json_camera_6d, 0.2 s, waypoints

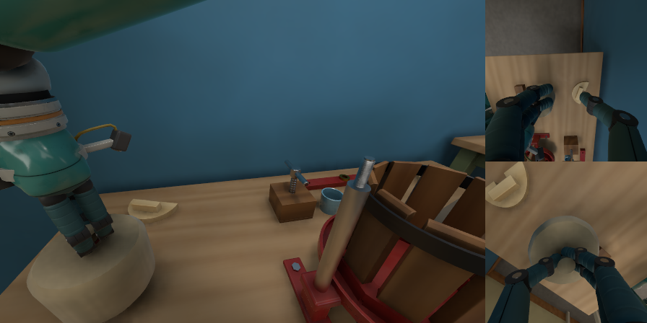R -208 100 237, -1 88 47, 83 27 -50, 3, tips 0 -15 144, 12 1 144, -12 10 147. L -371 -89 250, 0 88 47, -9 -46 88, 40, tips 0 29 146, 12 -28 147, -12 -28 146. Base. Head 0 28. Camera 344, 0 -88 -47
{"right": {"position": [-0.208, 0.100, 0.237], "rotation": [0.565, -0.386, 0.729, 0.825, 0.271, -0.496], "gripper": 0.003, "thumb": [0.000, -0.015, 0.144], "index": [0.012, 0.001, 0.144], "middle": [-0.012, 0.010, 0.147]}, "left": {"position": [-0.371, -0.089, 0.250], "rotation": [-0.996, 0.040, -0.080, -0.090, -0.464, 0.881], "gripper": 0.040, "thumb": [0.000, 0.029, 0.146], "index": [0.012, -0.028, 0.147], "middle": [-0.012, -0.028, 0.146]}, "base": [0.000, 0.000, 0.000], "head": [0.000, 0.490]}

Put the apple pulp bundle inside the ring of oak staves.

{"right": {"position": [-0.157, 0.049, 0.228], "rotation": [0.558, -0.386, 0.735, 0.830, 0.257, -0.495], "gripper": 0.000, "thumb": [0.000, 0.013, 0.128], "index": [0.012, -0.013, 0.136], "middle": [-0.012, -0.019, 0.131]}, "left": {"position": [-0.378, -0.064, 0.263], "rotation": [-0.955, -0.143, 0.262, 0.298, -0.444, 0.845], "gripper": 0.040, "thumb": [0.000, 0.030, 0.146], "index": [0.012, -0.028, 0.147], "middle": [-0.012, -0.027, 0.147]}, "base": [0.000, 0.000, 0.000], "head": [0.000, 0.490]}
